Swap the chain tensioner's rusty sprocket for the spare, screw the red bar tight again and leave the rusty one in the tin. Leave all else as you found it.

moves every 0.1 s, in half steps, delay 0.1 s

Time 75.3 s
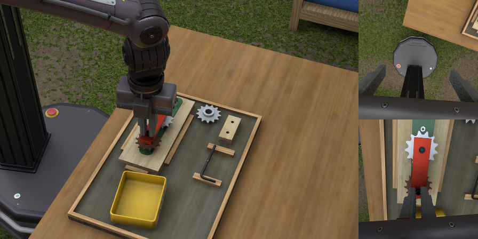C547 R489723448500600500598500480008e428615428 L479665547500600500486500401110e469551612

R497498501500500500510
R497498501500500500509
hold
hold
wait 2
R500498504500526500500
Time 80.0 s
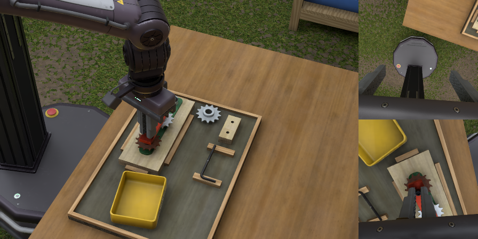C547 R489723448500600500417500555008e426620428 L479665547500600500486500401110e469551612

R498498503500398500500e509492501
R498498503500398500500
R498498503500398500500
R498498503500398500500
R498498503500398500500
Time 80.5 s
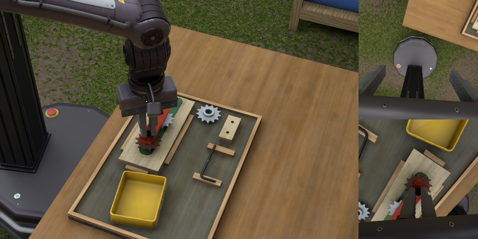C547 R489723448500600500407500462008e427618428 L479665547500600500486500401110e469551612

R498498503501420498500
R498498503501462498500
hold
hold
R498498503500500500510
R498498503500500500508
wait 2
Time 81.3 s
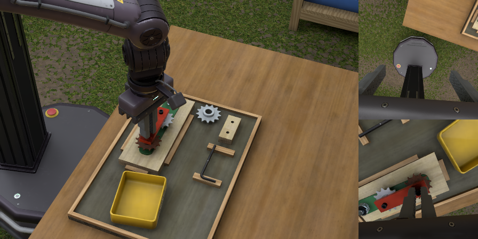C547 R489723448500600500434500425008e426618428 L479665547500600500486500401110e469551612

hold
hold
R500498500500508500500
R498498499500540500500
R497496501500572500500
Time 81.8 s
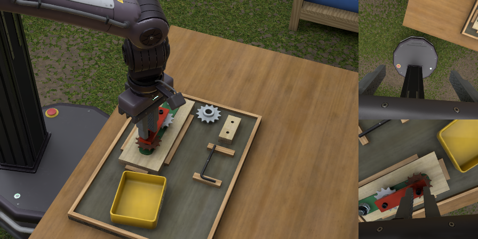C547 R489723448500600500432500426016e426618428 L479665547500600500486500401110e469551612

R496498502500588500500e504500500
R499498502500590500500
R501496503500590500500
R498498503500584500484
R499498502500552500500
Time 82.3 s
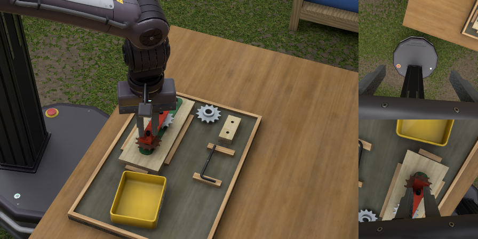C547 R489723448500600500400500497016e426619428 L479665547500600500486500401110e469551612

hold
R499498502500502500500
hold
hold
R498498503500492500500
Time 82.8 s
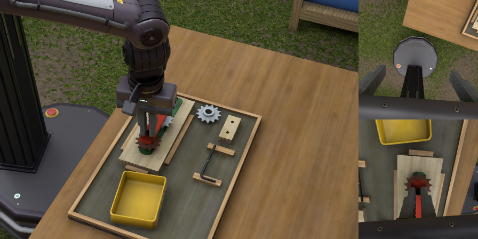C547 R489723448500600500402500520008e426619428 L479665547500600500486500401110e469551612

R498498503500456500500
R498498503500416500500e509494501
R498498503500400500500
R499498502498396499500
R499498502500396500500
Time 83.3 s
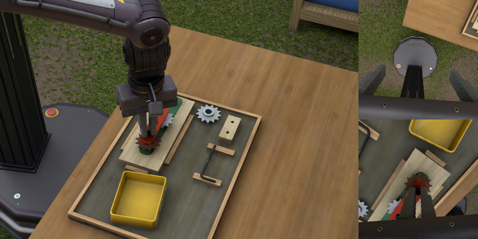C547 R489723448500600500409500458008e426618428 L479665547500600500486500401110e469551612

R499498502500396500500
R499498502500396500500e507490500
R499498502500396500500
R498498503500396500500
R498498503500396500500
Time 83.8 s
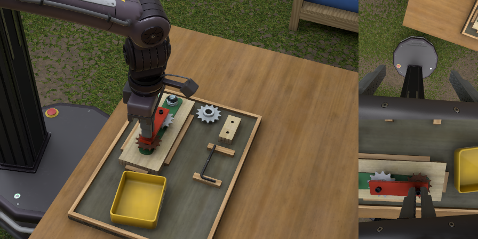C547 R489722448500600500487500401008e427617428 L479665547500600500486500401110e469552612

R498498503500396500500
R498498503500396500500
R498498503500398500500
R498498503500404500500e507492500
R497498501500440500500
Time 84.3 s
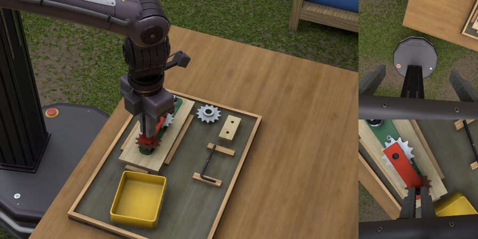C547 R489722448500600499575500434008e427617428 L479665547500600500486500401110e469552612

hold
R497498501500498500500
hold
R499498502500500500500
R498494503
R498490503
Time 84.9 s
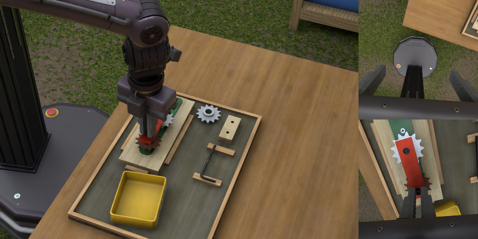C547 R489722448500600500586500449008e427616428 L479665547500600500486500401110e469552612

hold
hold
hold
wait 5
R490498505500522500500
R482498510500546500500
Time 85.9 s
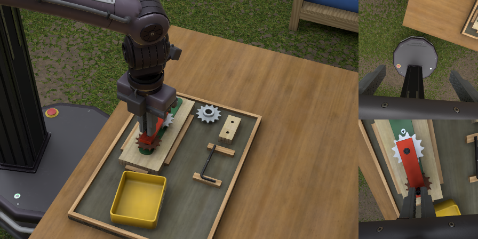C547 R488721448500600500586500448008e427616428 L479665547500600500486500401110e469552612

R473498516500572500500
R469498523500592500500
R471498527500604500500
R474498531500604500500
R478500531500594500500
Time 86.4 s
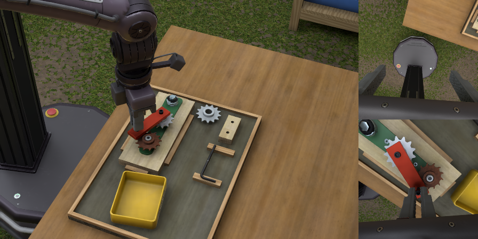C547 R482721452500600500530500404008e422617427 L479665547500600500486500401110e469552612

R483500527500580500500e501498498
R490498520500556500500e506498502
R494498513500532500500e504500500
R495504508500516500500e507498500
R498510503e509500501
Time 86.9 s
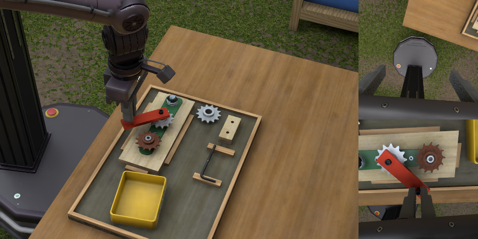C547 R478722458500600500466500406008e421617427 L479665547500600500486500401110e469551612

R499510502
R498508503500500500510
R499502502498500499509
R499500502
R499500502500500500500
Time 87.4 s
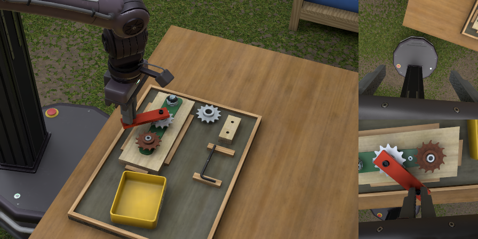C547 R478724458500600500464500407008e422617427 L479665547500600500486500401110e469552612

hold
hold
hold
hold
hold
R500482500500508500521
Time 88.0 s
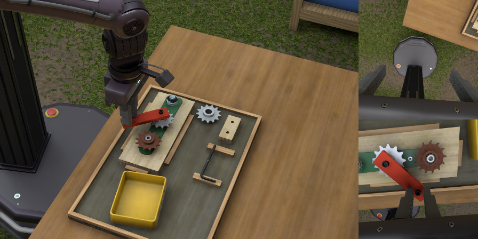C547 R478724458500600500464500407017e422618427 L479665547500600500486500401110e469552612

R507466493500520500500
R527472472500534500500
R544490452500546500500
R545518455500544500500
R532540468500536500500
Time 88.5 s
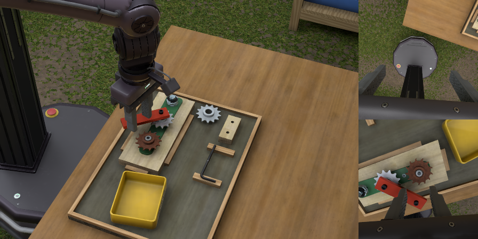C547 R485720451500600500439500421038e423617427 L479665547500600500486500401110e469552612

R514540485498522499500
R501528498498510499462
R496514502
hold
hold
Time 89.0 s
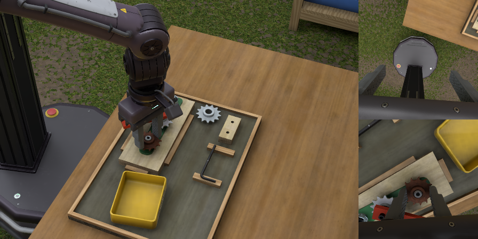C547 R489728447500600500428500431031e429619428 L479665547500600500486500401110e469552612

hold
R499498502
hold
hold
R499488502
R499478502
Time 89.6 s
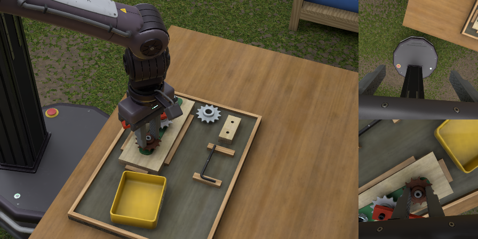C547 R489728447500600500428500431025e429619428 L479665547500600500486500401110e469552612

R498466503
R497458501
R497454486
R496454469
R493470444
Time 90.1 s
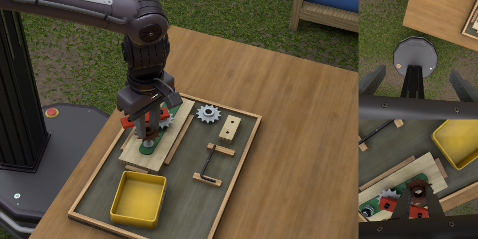C547 R488719446500600500428500431025e425617428 L479665547500600500486500401110e469552612

R489490420
R488500410
R490504411
R489514420
R490524433e514500500
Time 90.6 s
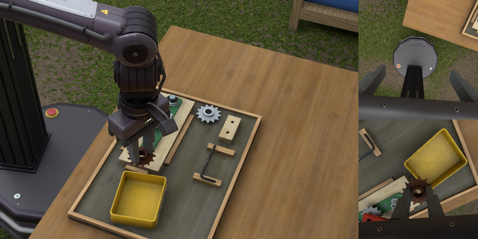C547 R486716424500600500428500431025e419617427 L479665547500600500486500401110e469552612

R495528459e521500501
R498526485
R497516498
hold
hold
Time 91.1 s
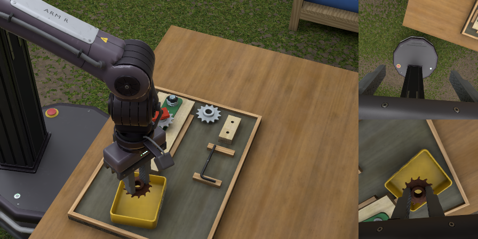C547 R485724414500600500428500431025e421617427 L479665547500600500486500401110e469552612

hold
R499496502
hold
R501496503
hold
hold
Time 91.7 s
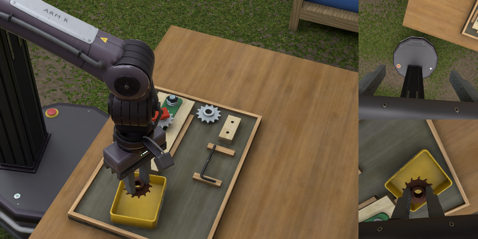C547 R485723414500600500428500431025e421617427 L479665547500600500486500401110e469552612

hold
R496508502
R497522501
R497532501
R496534502
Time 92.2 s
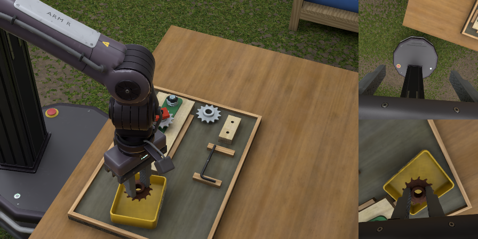C547 R485727414500600500428500431025e422618427 L479665547500600500486500401110e469552612

R496528502
R497520501
R497512501
R498506503500500500513
hold
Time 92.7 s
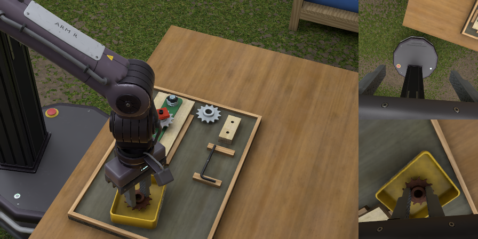C547 R485734414500600500428500431025e426620428 L479665547500600500486500401110e469552612

R499498502
hold
hold
hold
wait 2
R498472503
